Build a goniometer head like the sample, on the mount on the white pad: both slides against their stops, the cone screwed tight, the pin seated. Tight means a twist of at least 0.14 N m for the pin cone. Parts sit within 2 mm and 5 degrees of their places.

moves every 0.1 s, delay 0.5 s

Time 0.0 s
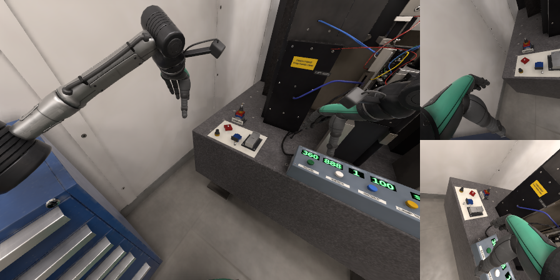C541 R581567332500600501491499600096t515488623i521606624m504606625r487607622l472604602e620499233 L482554356500600499509499400096t515512623i521394624m504394625r487393622l472396602e418540287 E495532

hold
L500500495
L501500486
L500499473
L497499460
L490499450
L481499445e463494480
L468500445e450482469
L455499448e445485459
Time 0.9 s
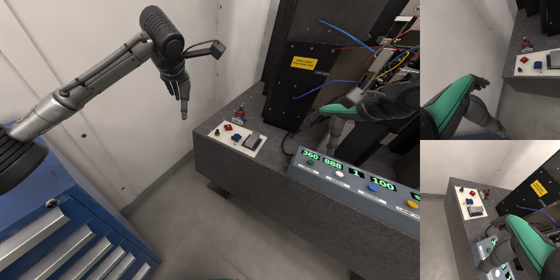C541 R581567332500600501491499600096t515488623i521606624m504606625r487607622l472604602e620499233 L482555350500600499509499400096t515512623i521394624m504394625r487393622l472396602e416541286 E495532

L442500454e445496448
L433500462e445500435
L428500472e451495425
L429499480e460492421
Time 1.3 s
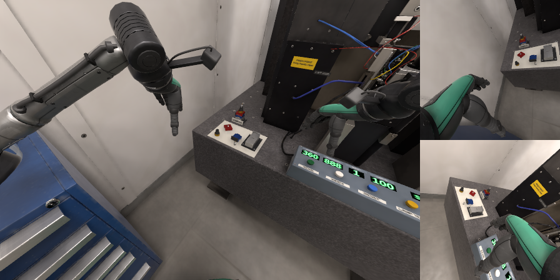C541 R581567332500600501491499600096t515488623i521606624m504606625r487607622l472604602e620499233 L475554330500600501509501400096t515512623i521394624m504394625r487393622l472396602e402540278 E495532

L440499486e474493433
L455499492e486492451
L474499497
L488499499
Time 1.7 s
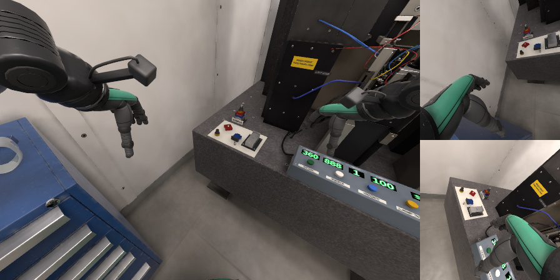C541 R581567332500600501491499600096t515488623i521606624m504606625r487607622l472604602e620499233 L450555315501600500509500400096t515512623i521394624m504394625r487393622l472396602e381539254 E495532

hold
hold
hold
L500500500 B501500497
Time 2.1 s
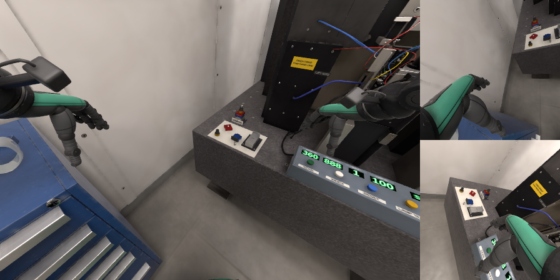C541 R581567332500600501491499600096t515488623i521606624m504606625r487607622l472604602e620499233 L431554311501600499509499400096t515512623i521394624m504394625r487393622l472396602e374535232 E495532

B505499491
B511498481
B517496471
B522495461
B528494452
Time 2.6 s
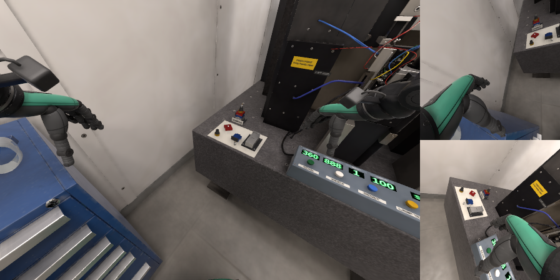C541 R581567332500600501491499600096t515488623i521606624m504606625r487607622l472604602e620499233 L431554311501600499509499400096t515512623i521394624m504394625r487393622l472396602e373535231 E495532

B532493444
B536491436
B539490430
B542490425
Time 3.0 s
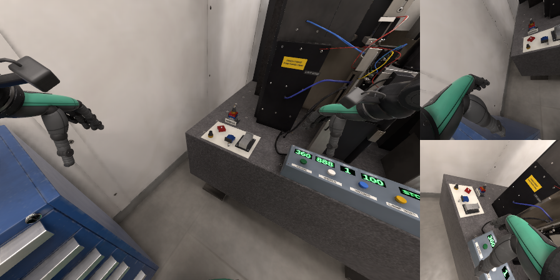C541 R582567332500600501491499600096t515488623i521606624m504606625r487607622l472604602e620499234 L431554311501600499509499400096t515512623i521394624m504394625r487393622l472396602e374535231 E495532

B544489422
B545488419
B546488418
B546488418
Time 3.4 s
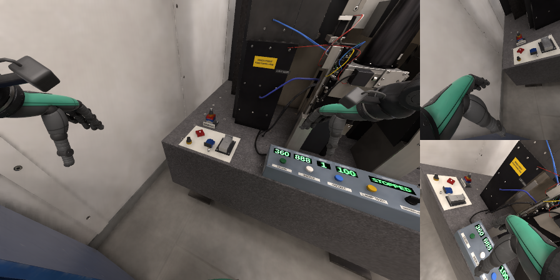C541 R582567332500600501491499600096t515488623i521606624m504606625r487607622l472604602e620499234 L431554311501600499509499400096t515512623i521394624m504394625r487393622l472396602e374535232 E495532

B545489420
B543489423
B541490427
B539490432
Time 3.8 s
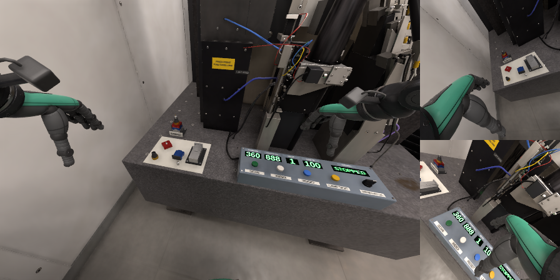C541 R582567332500600501491499600096t515488623i521606624m504606625r487607622l472604602e620499233 L431554311501600499509499400096t515512623i521394624m504394625r487393622l472396602e374535231 E495532

B535492439
R500499499 B530493447
B525495455
B520495464
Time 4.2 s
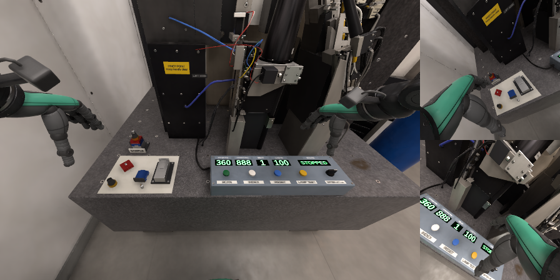C541 R582567332500600501491499600096t515488623i521606624m504606625r487607622l472604602e620499233 L431554311501600499509499400096t515512623i521394624m504394625r487393622l472396602e374535231 E495532

B515497474
B509498484
hold
hold
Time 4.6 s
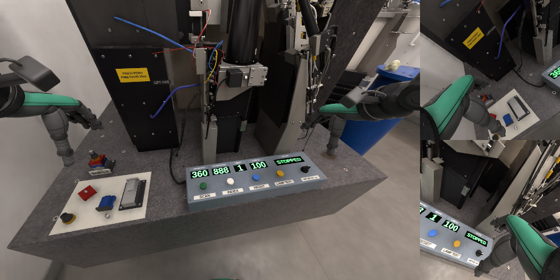C541 R581567332500600500491500600096t515488623i521606624m504606625r487607622l472604602e620499233 L431554311501600499509499400096t515512623i521394624m504394625r487393622l472396602e373535231 E495532

hold
hold
hold
hold
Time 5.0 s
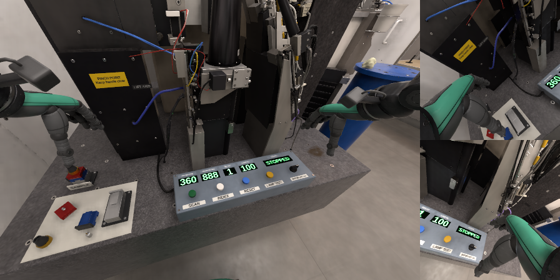C541 R581567332500600500491500600096t515488623i521606624m504606625r487607622l472604602e620499233 L431554311501600499509499400096t515512623i521394624m504394625r487393622l472396602e373535231 E495532

E511502
E537506
E572512
E606518
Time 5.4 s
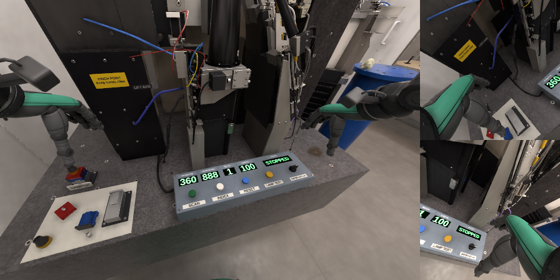C541 R581567332500600501491499600096t515488623i521606624m504606625r487607622l472604602e620499233 L431554311501600499509499400096t515512623i521394624m504394625r487393622l472396602e373535231 E495532

E630522
E639524
E630522
E605518
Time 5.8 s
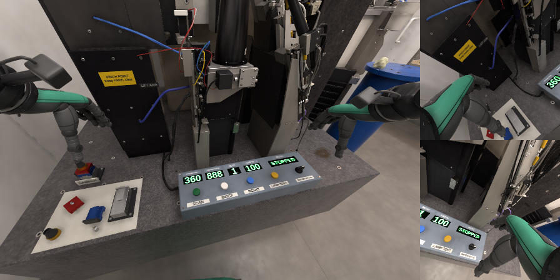C542 R592566323500600501502499600096t515488623i521606624m504606625r487607622l472604602e620498221 L440554318501600499499499400096t515512623i521394624m504394625r487393622l472396602e374535245 E501533

E568512
hold
hold
hold
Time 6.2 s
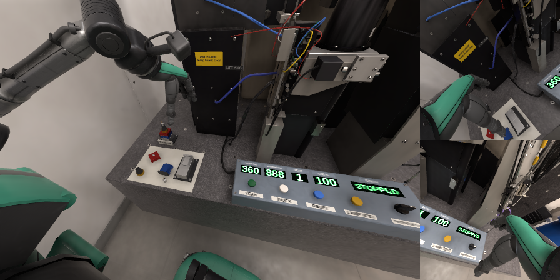C546 R628565265500600501552499586096t515488623i521606624m504606625r487607622l472604602e600497163 L493553337500600499449499414096t515512623i521394624m504394625r487393622l472396602e400533307 E531538

hold
hold
hold
hold
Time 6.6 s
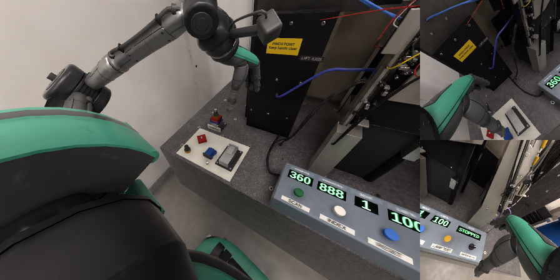C547 R633565236500600501570499571096t515488623i521606624m504606625r487607622l472604602e583497142 L519553337500600499430499428096t515512623i521394624m504394625r487393622l472396602e421533329 E545541

Lr500501500
Li501500500m501500500r500518501l500505503
Li502500500r501548490l503533506
Lm502500500r502563461l507560489
Li502500500r502546449l507559461
Lr501520458l502532454
Lr501503482l501507468
Ll501499491
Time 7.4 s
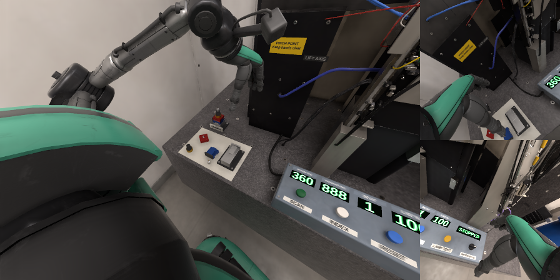C547 R633565235500600501570499571096t515488623i521606624m504606625r487607622l472604602e582497142 L519553337500600499430499429096t515512623i522394624m504394625r488403623l472398604e421533329 E545541

L499501500t500498501i500505501m500502500r501500495l501500495
L496508501t500493501i500511501m500508500
L491517503500499500500t500489501i500514501m500512500
L483532507500498500500t500488501i500512500m500512500
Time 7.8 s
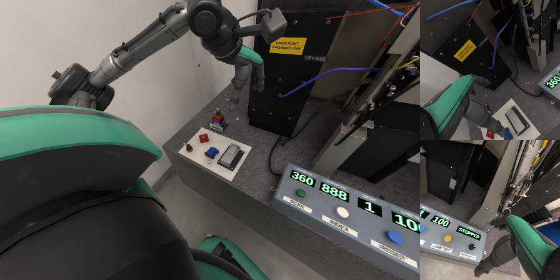C547 R633565235500600501570499571096t515488623i521606624m504606625r487607622l472604602e582497142 L519553337500600499430499429096t515512623i524395624m506394625r489460572l478462567e421533329 E545541

L476545510500497500500t500487500i500504500m500512500
L471555511500497500500t500495500i500504500m500505500
L470559512501497500500t500495500i500504500m500505500
L469561512501496500500t500496500i500502500m500502500
